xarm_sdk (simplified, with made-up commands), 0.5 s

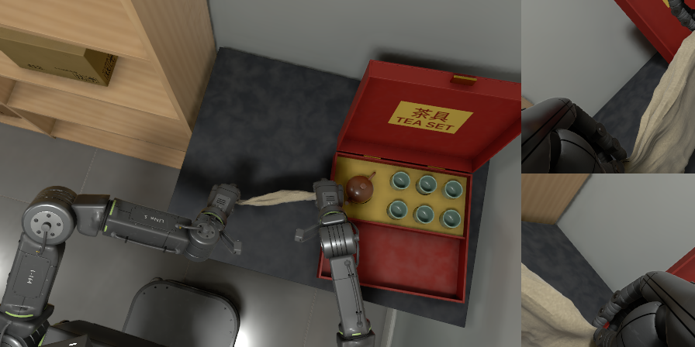R 582 -331 202, 20 6 -98, 93 29 21, 0, tips 15 39 102, 20 48 105, 4 45 104, -8 36 47, -18 35 43. L 507 -128 202, 20 -2 -98, -98 8 -21, 0, tips 13 -33 103, 21 -42 105, 6 -44 104, -8 -37 47, -18 -35 43. Base. Camera 340 -243 1293, 22 6 -97, 28 -96 0
right.set_servo_cartesian([581.9, -331.2, 202.5, 167.9, 0.1, 107.4])
right.set_gripper_position(0)
right.move_thumb(14.6, 38.6, 102.0)
right.move_index(20.5, 47.9, 105.5)
right.move_middle(4.5, 45.2, 103.6)
right.move_ring(-8.1, 35.8, 46.7)
right.move_little(-18.2, 34.8, 43.0)
left.set_servo_cartesian([507.1, -127.9, 202.2, -168.2, -0.4, -95.0])
left.set_gripper_position(0)
left.move_thumb(12.9, -32.9, 103.1)
left.move_index(20.6, -41.9, 105.4)
left.move_middle(5.5, -44.3, 103.8)
left.move_ring(-8.2, -36.6, 46.9)
left.move_little(-18.5, -35.2, 43.0)
base.move(0.0, 0.0, 0.0)

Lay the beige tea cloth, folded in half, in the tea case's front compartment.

right.set_servo_cartesian([581.4, -336.2, 201.1, 167.7, -0.2, 107.4])
right.move_thumb(14.6, 48.7, 97.4)
right.move_index(18.1, 37.9, 101.6)
right.move_middle(4.4, 40.2, 101.2)
right.move_ring(-8.2, 35.2, 47.1)
right.move_little(-17.7, 33.9, 43.7)
left.set_servo_cartesian([506.0, -132.6, 202.3, -168.2, -0.1, -95.0])
left.move_thumb(14.6, -46.4, 97.5)
left.move_index(17.3, -33.0, 101.4)
left.move_middle(4.9, -38.6, 100.8)
left.move_ring(-8.2, -36.7, 46.6)
left.move_little(-18.0, -34.4, 42.8)
base.move(0.2, -74.2, -13.8)
